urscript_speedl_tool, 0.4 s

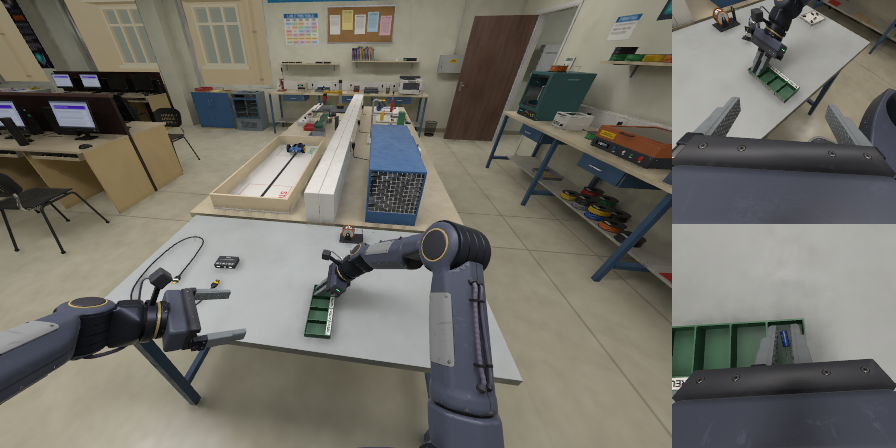R -58 666 533, -65 76 5, 8 0 100, 16. L -227 458 308, 71 53 46, 56 -3 -83, 110. Base. Camera 684, 0 58 81, 100 0 0

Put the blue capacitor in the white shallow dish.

speedl(in_tool([0.000, 0.000, -0.002, 0.00, 0.00, 0.00]), a=5) # right
rq_move(255) # right
speedl(in_tool([0.000, 0.000, 0.000, 0.00, 0.00, 0.00]), a=5) # left
rq_move(0) # left
set_base([0.000, 0.000, 0.000])
